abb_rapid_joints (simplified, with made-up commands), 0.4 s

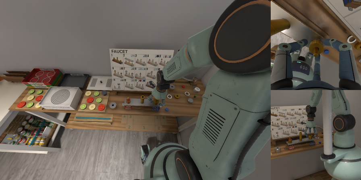R joints -2 15 131 0 27 95, 342 14 84, -1 0 -100, -5 -100 0, 52, tips 0 -34 146, 29 16 146, -26 22 146. Torso joints 289. Base. Camera 43 202 689, 56 -7 -82, -12 -99 0
MoveAbsJ [-2.1,15.4,131.0,0.0,27.4,94.8], v10, fine, tool0;
g_MoveTo 51.7;
Set_thumb [0.0,-34.1,146.0];
Set_index [28.9,16.0,145.9];
Set_middle [-26.5,21.9,146.5];
Set_torso [288.9];
Set_base [0.0,0.0,0.0];

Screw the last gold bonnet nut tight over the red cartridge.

MoveAbsJ [-2.1,14.9,130.9,0.0,27.9,94.7], v10, fine, tool0;
g_MoveTo 53.2;
Set_thumb [0.0,-34.8,145.8];
Set_index [29.9,17.0,146.9];
Set_middle [-28.9,18.6,147.0];
Set_base [0.1,-0.1,0.0];
